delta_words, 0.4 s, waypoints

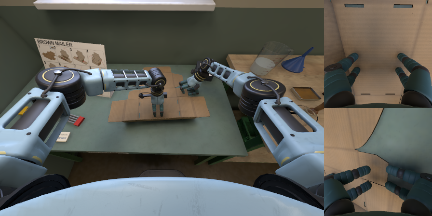R 144 576 489, -43 90 -2, 90 43 6, 27, tips 19 -21 109, 19 22 109, -19 22 109, -19 -21 109. L -24 562 368, 0 100 0, -6 0 100, 84, tips 19 50 131, 19 -50 131, -19 -51 131, -19 50 131. Base. Head 0 57. Camera 578, 0 84 54, 100 0 0

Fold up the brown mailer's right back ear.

R left 4 up 3 away 1 tipaway 0 close 3t500500500i500497501m500498501r500500500 L down 10 tipaway 0 close 1t500500500i500500500m500502501r500499501 B500500500 E500500
